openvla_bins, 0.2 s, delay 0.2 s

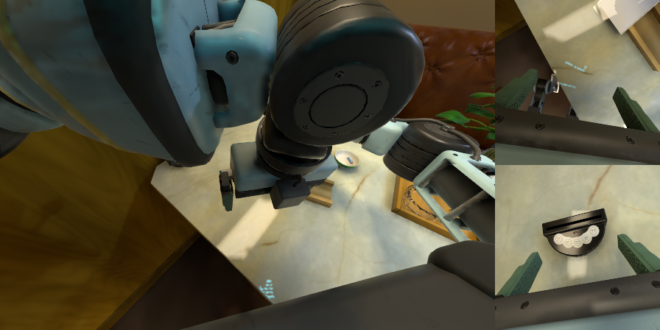R 156 -153 647, 28 5 96, 90 32 -28, 110. L 28 54 277, -10 54 84, 97 -12 20, 110. Base. Head -12 49. Camera 452, 0 -66 -75

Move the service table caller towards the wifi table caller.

132 130 144 130 127 128 255 128 128 128 128 128 128 255 128 128 128 128 128
